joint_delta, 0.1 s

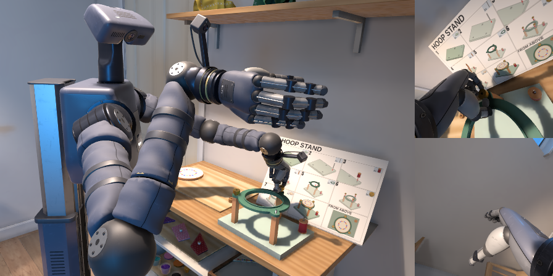R joints 33 66 14 142 15 -108 136, 428 -470 555, 99 -13 0, -13 -99 -7, 96, tips 15 -12 123, 21 106 124, 4 106 125, -13 107 122, -28 104 102. L joints 68 10 -73 77 30 -110 104, 612 69 132, -1 0 -100, -64 -77 0, 12, tips 18 -28 107, 18 -65 108, 6 -43 74, -10 -40 66, -21 -39 59. Torso joints 716. Base. Camera 227 -932 600, 11 96 -26, 99 -10 4

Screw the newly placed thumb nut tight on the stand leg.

R498499501501499500500500 L507504488504511506506497t500499500i501505500m500500500r500500500l501500500 B500500500
